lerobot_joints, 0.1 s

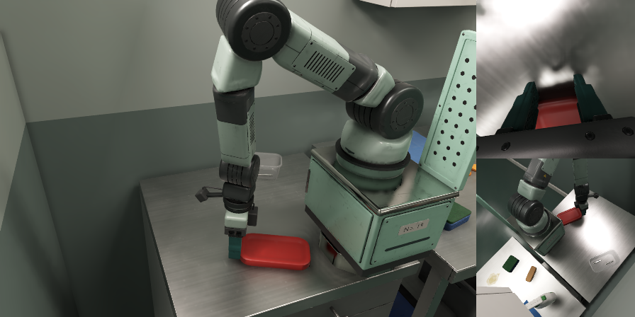R joints -5 54 -16 136 -55 -16 -104, 300 -86 893, 1 0 -100, -46 -89 0, 49. Camera 562 548 1541, -33 -80 -50, -93 36 3
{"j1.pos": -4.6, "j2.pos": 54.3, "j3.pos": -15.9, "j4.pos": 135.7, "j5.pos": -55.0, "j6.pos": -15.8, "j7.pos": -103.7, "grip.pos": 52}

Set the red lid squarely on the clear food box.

{"j1.pos": -3.4, "j2.pos": 51.9, "j3.pos": -15.0, "j4.pos": 136.7, "j5.pos": -56.6, "j6.pos": -14.2, "j7.pos": -103.1, "grip.pos": 42}
